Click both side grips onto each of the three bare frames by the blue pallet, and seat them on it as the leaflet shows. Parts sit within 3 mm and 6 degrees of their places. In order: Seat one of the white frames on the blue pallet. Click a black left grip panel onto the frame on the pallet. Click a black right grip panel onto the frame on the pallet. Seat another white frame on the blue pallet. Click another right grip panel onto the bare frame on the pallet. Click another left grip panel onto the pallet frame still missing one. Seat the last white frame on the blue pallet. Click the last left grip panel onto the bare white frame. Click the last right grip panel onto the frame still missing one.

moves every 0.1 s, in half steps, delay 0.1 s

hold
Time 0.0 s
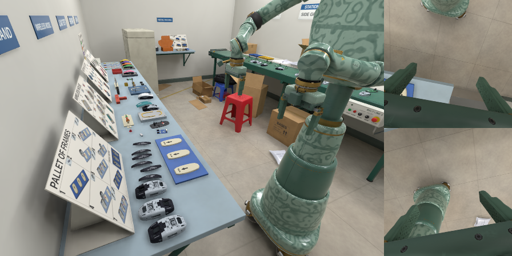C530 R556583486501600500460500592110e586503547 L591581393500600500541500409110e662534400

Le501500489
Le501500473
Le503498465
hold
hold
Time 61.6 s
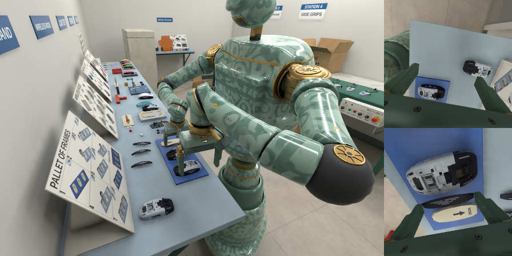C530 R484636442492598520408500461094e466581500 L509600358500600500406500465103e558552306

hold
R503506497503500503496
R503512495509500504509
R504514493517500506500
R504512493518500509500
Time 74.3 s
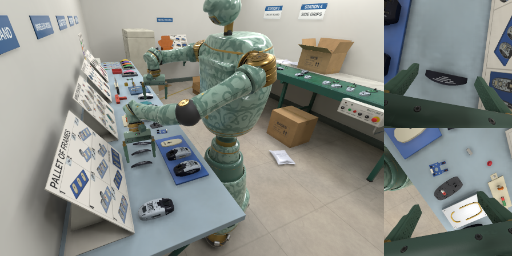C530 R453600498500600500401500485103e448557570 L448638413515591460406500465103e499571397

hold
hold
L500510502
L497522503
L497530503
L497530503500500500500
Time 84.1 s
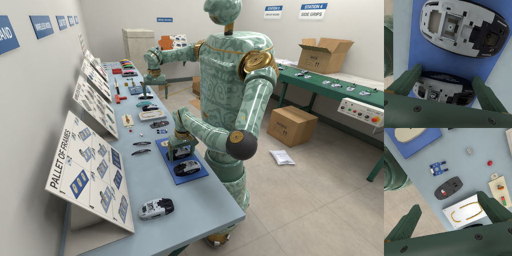C530 R453600498500600500401500485103e448557570 L492643424497600505410500457093e539581365

L500506502
L500498500
L500494500
L500492500
hold
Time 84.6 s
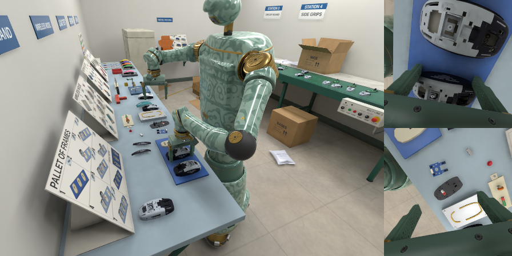C530 R453600498500600500401500485103e448557570 L492643424498600505410500456093e538581365

hold
hold
L502504500
L501510502500500500510
hold
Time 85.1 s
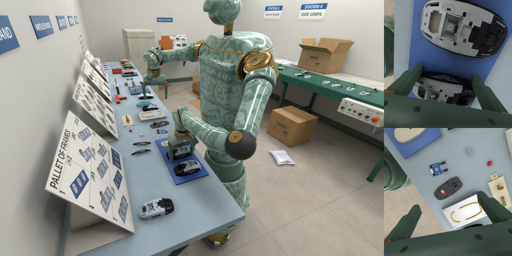C530 R453600498500600500401500485103e448557570 L492642424498600505410500456093e538581365

hold
hold
L500496500
L500476500
L499454496500498500500
L492444473499486498500
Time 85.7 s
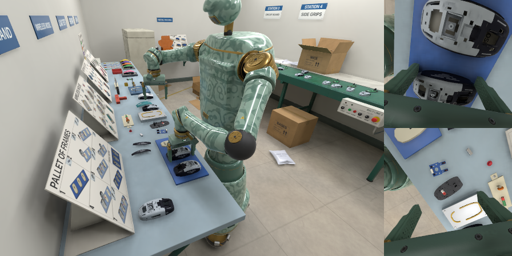C530 R453600498500600500401500485103e448557570 L492641424498600505410500456103e538580365

L487446447499470498491
L478458416500450498500
L470474391501434496491
L468486383499424496500
L466494380499416496491
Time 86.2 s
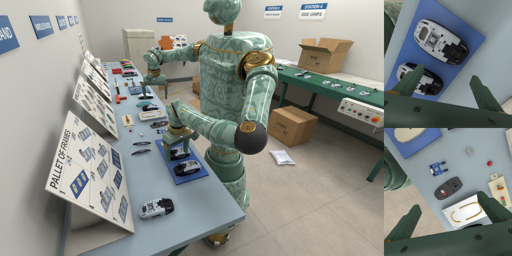C530 R453600498500600500401500485103e448557570 L487629406498600504431502427085e542569358

L466498380499414498500
L466500380497414497500
L469504385497424497500
L470508389496432499500
L475514409496448501500
